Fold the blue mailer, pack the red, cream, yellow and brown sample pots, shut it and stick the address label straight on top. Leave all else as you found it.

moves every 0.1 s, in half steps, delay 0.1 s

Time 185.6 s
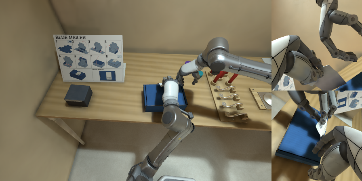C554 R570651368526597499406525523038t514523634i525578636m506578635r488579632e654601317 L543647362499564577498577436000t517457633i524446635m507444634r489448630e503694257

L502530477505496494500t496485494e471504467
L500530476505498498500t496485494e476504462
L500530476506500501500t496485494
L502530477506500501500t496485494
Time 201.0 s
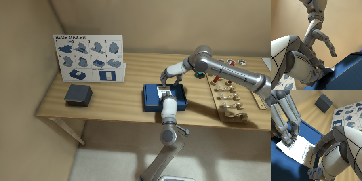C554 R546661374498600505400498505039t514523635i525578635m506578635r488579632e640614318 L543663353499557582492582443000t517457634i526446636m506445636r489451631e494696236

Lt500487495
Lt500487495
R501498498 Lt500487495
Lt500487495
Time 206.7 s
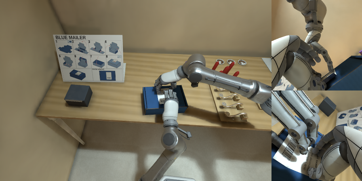C554 R540666367498600505400498505037t514525634i524577635m506578635r488579632e639619317 L543660349499557582492582443049t513486633i525420635m506420635r489420631e494696236

Rt498487501 L500496504t500500501
L500496504t500498501
Rt498487501 L503498503t500497501
Rt498486501
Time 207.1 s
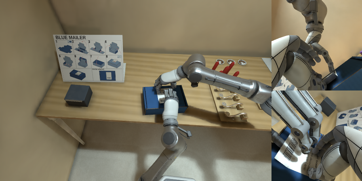C554 R540666367498600505400498505038t514524634i524577635m506578635r488579632e639619317 L543659350499557582492582443048t513484635i525420635m506420635r489420631e494696237

Lt501496500
Lt501496499
Lt501496499
hold
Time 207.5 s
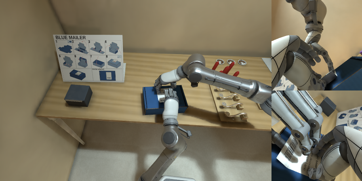C554 R540666367498600505400498505038t514524634i524577635m506578635r488579632e639619317 L544659350499557582492582443043t514479634i525420635m506420635r489420631e494696237

Rt498486501 Lt500499500
L502500501
hold
Rt497485501
hold
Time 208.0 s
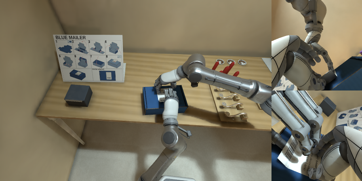C554 R540666367498600505400498505038t514524634i524577635m506578635r488579632e639619317 L544660350499557582492582443043t514479634i525420635m506420635r489420631e494696237

hold
L502500501487500499500t500497500i500503500m500504500r500503500
L501502503475500497500t501494500i500507500m500507500r500506500
L502504501471500500500t501491500i500509500m500505500r500509500
L501504498471500500500t501496500i500505500m500505500r500504500
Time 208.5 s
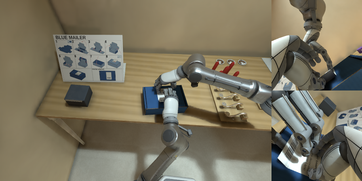C554 R540666367498600505400498505038t514523634i524577635m506578635r488579632e639619317 L543660350500567575493574434034t514475634i525425635m506425635r489424631e494695243

L499502497470498499500t500497500i500504500m500505500r500504500
L500502500470498499500t500497500e512492556
L501502498470500499500
L501502498470500499500i500502500r500501500
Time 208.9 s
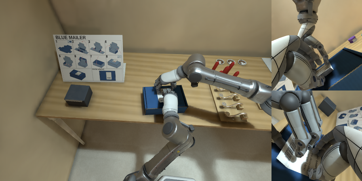C554 R540666367498600505400498505039t514523634i524577635m506578635r488579632e639619317 L543662349501583556494556417023t515469634i525430635m506430635r489429631e496693254

L502502501470500499500t500494498i500505499m500502499
L502500501472500498500t500501500i501500500m501500500
L503498497483500499500t500500501i500498500m500499500
Rt498487501 L503496495
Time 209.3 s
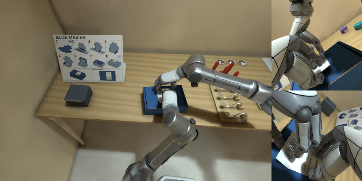C554 R540666367498600505400498505039t514523634i524577635m506578635r488579632e639619317 L543663349502592540494540408021t515468634i525432635m507431635r489430631e501691263

L501498494i500499500
L502498492
L502500492
L503500495
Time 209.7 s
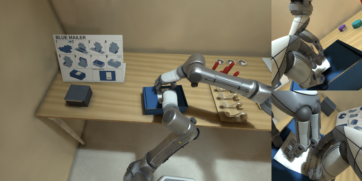C554 R540666367498600505400498505039t514523634i524577635m506578635r488579632e639619317 L543663347502592540494540408021t515468635i525430635m506430635r489430631e501692262

hold
L503498497
hold
hold
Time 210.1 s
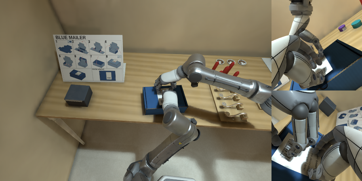C554 R540666367498600505400498505039t514523634i524577635m506578635r488579632e639619317 L543663347502592540494540408021t515468635i525430635m506430635r489430631e501692262

Rt498488501 L479474497497496501500t500502499i500499500m500499500r500499500
L452450495496492500500t499505499i500495500m500496500r500495500
L423454509489478499500t499508500i500492500m500492500r500492500e488476554
R506514496 L402470527484466497500t498510500i500490500m500490500r500490500e488472560
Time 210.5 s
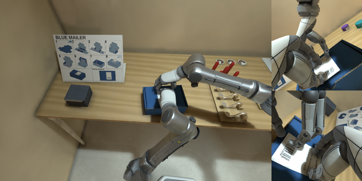C554 R540666367498600505400498505039t514523634i524577635m506578635r488579632e639619317 L533656347499593536502536407030t515472634i525426635m506426635r489425631e500689269

R504512486499498502500 L389478535486462498500t498509500i500491500m500491500r500491500e480472553
R504512473499494502500 L386478531491466500500e468476536
R503512460499494502500t498490501 L386476522505478504500e446484504
R503510451499496502500t499496500 L386474514519488507500
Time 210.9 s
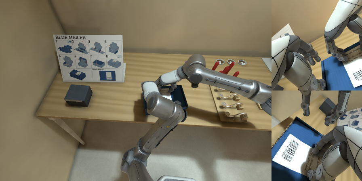C554 R540666364498600506400498502046t513516635i524577635m506578635r488579632e641619317 L512652353494596529523529407047t513481634i525417635m506417635r489416631e493684276

R504510444t500501500 L382472507527494508500
R505510441t501504500e529512494 L389474506527498508500
R509508442497504497500t501507500e524504496 L432484504519500507500
R514504451497510488500t501508500 L478494501
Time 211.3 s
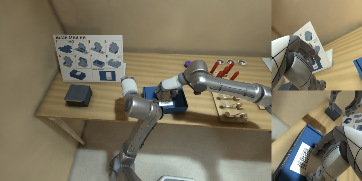C554 R541666353499600506400499501048t513514635i524577635m506578635r488579632e646620316 L488647356489589544524545414048t513481634i525417635m506417635r489416631e480684265

R520500467496518476500t501508500i501501501
R522496486494524464500
R517498510495522467500t501503499
R511502534497514477500
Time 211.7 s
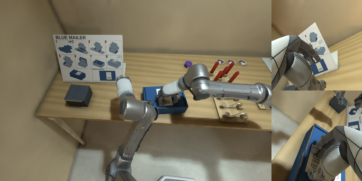C554 R545665349521598501403520516039t514523635i526578635m506578635r488579632e642613318 L487647356488588546523547415048t513481634i525417635m506417635r489416631e479685265

R509504553500508487500
R505504562
R501504564i500505501
R499504559i500506501
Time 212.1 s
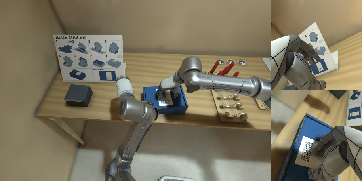C554 R545665359526597500405525519036t514524634i525573635m506578635r488579632e634610319 L487647356488588546523547415048t513481634i525417635m506417635r489416631e480685265

R500504538i500507501m500501501
Ri500508501
Ri500510502
Rm500502501
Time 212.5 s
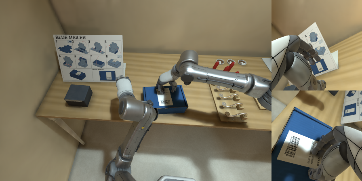C554 R545665366526597500405525519036t514524634i525574634m506577635r488579632e631609319 L487647356488588546523547415048t513481634i525417635m506417635r489416631e480685265

R504500500t500498500i499512502m500504501r500501500
R507472499500502500500t499495500i499517501m500508501r500505500
R516440494502506501500t499491500i499521500m500510500r500508500
R548428478504520506500t498490500i500511499m500510499r500510500e570464501
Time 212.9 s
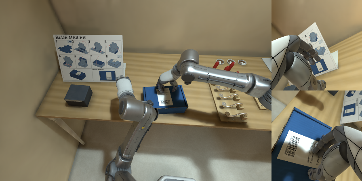C554 R545661366526597500405525520049t514521634i524588636m506583636r488582632e634606319 L487647356488588545523547415048t513481634i525417635m506417635r489416631e480685265

R580438464505534513500t498489500m500509499r500511500e616480492
R601448458504544515500t498490500i501502500m500508500r500510500
R606454456503546517500
R604456456503546517500m500503500
